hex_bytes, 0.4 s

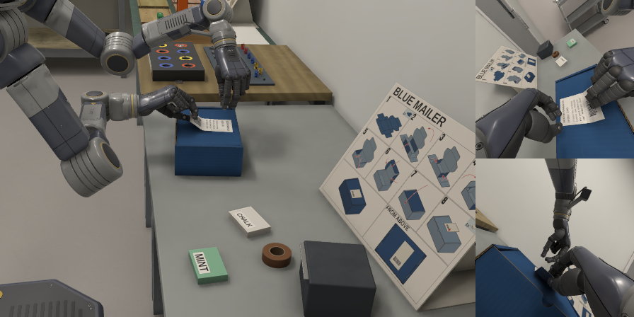R -80 546 1291, 82 58 6, 55 -80 23, 0, tips 15 41 125, 23 54 125, 8 50 125, -10 43 56, -22 42 51. L 4 519 1330, -1 100 0, -43 0 90, 9, tips 15 -35 124, 24 -59 125, 6 -59 125, -10 -40 66, -21 -39 59. Base. Camera 649, 3 45 89, 100 -7 0

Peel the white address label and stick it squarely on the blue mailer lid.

800800800800800800FFF80080080080080080080080080080080080080080080087E6A995F7F780782DE95800800800800800800800800800800800800800800800800800800
